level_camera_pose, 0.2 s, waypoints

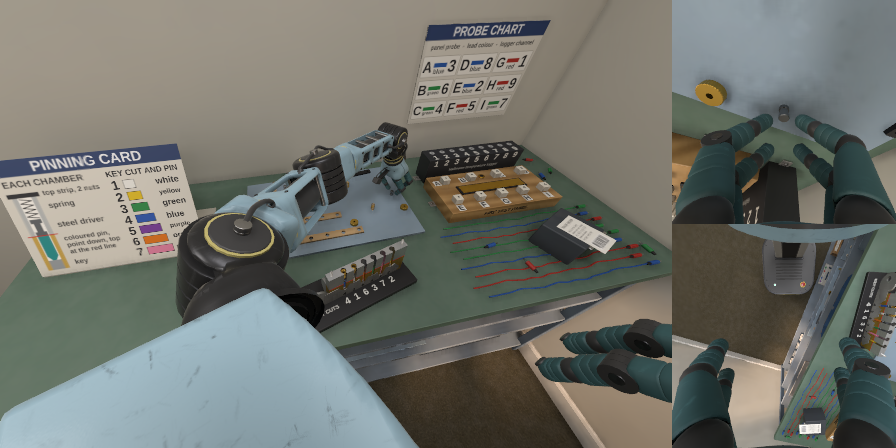R 218 212 -1, 0 100 0, -51 0 86, 112, tips 19 -66 131, 19 66 131, -19 66 131, -19 -66 131. L 209 535 678, 26 94 23, -66 0 75, 22, tips 18 19 131, 19 -19 131, -19 -19 131, -19 19 131. Base. Head 59 47. Camera 577, 0 73 68, 100 0 0
R555553250500600500449500586112t500500500i500500500m500500500r500500500 L552634420526594523434500575022t500500500i500500500m500500500r500500500 B500500500 E500500

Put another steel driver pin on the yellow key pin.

L552635420525594522434500575022i500499500r500499500 E498500
